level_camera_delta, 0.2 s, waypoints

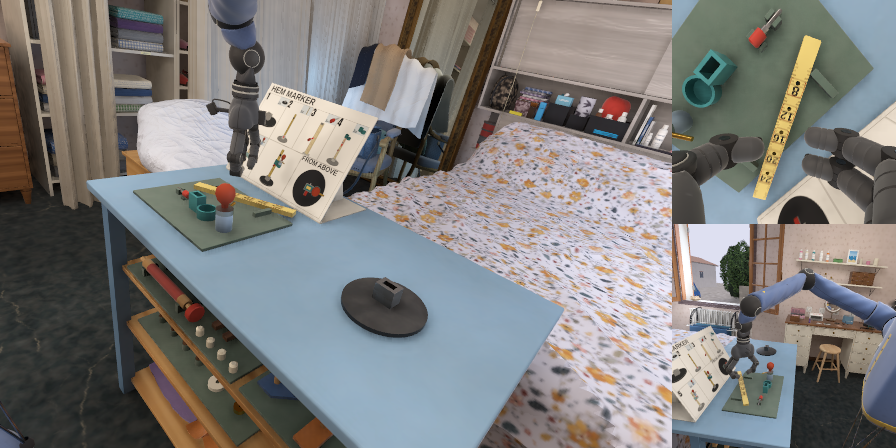R -179 332 912, 2 100 1, 3 -1 100, 38, tips 0 -31 159, 15 29 160, -15 29 160. Base. Camera 422, 8 43 90, 98 -18 0

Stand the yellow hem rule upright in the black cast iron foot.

R499509500500515501499t500500500i500500500m500500500 B500500500
